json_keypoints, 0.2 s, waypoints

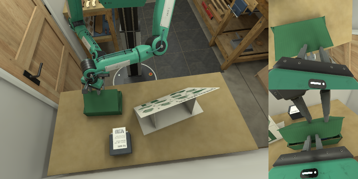R 495 -176 112, 85 2 -53, 2 -100 0, 16. L 541 -198 160, 9 -18 -98, -34 -93 14, 44. Base. Camera 907 90 876, -46 -6 -89, -1 100 -6
{"right": {"points": [393.1, -178.6, 175.1, 494.8, -158.1, 112.0, 495.7, -194.3, 112.1]}, "left": {"points": [530.3, -176.9, 277.6, 530.1, -228.0, 164.4, 551.9, -168.2, 155.6]}, "base": [0.0, 0.0, 0.000]}

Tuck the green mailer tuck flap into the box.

{"right": {"points": [399.8, -178.4, 160.7, 501.4, -157.8, 97.6, 502.3, -194.1, 97.7]}, "left": {"points": [524.5, -177.8, 267.5, 524.8, -228.5, 154.1, 546.3, -168.5, 145.6]}}
